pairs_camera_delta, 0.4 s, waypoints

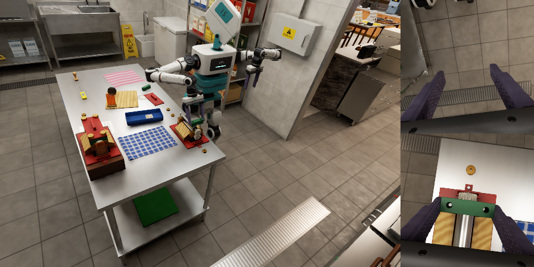R -24 -79 1413, 14 92 37, -84 31 -44, 88. L 377 -356 1659, -10 77 64, 83 -28 48, 80. Base. Camera 1005, 10 -77 -63

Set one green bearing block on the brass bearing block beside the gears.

R: position x=-1 y=+7 z=+6 rotation rx=-0.1 ry=+0.0 rz=+0.0 grip=-10 | L: position x=+0 y=+0 z=+0 | base forward=+0 left=+0 turn_left=+0.0
